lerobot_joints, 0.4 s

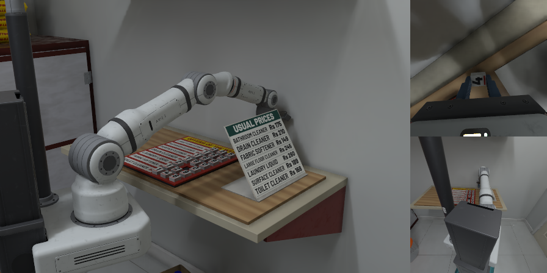R joints -20 66 45 0 69 28, 759 251 901, 1 0 -100, -15 -99 0, 33. Torso joints 526. Base. Camera -151 -1084 1501, 42 85 -31, 90 -44 -1
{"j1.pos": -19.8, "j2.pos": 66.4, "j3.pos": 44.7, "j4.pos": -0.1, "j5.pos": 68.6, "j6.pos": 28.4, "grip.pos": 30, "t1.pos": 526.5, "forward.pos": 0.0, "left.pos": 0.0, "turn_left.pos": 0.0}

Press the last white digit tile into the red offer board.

{"j1.pos": -21.9, "j2.pos": 54.0, "j3.pos": 62.9, "j4.pos": -0.2, "j5.pos": 62.7, "j6.pos": 40.9, "grip.pos": 22, "t1.pos": 526.5, "forward.pos": 0.0, "left.pos": 0.0, "turn_left.pos": 0.0}
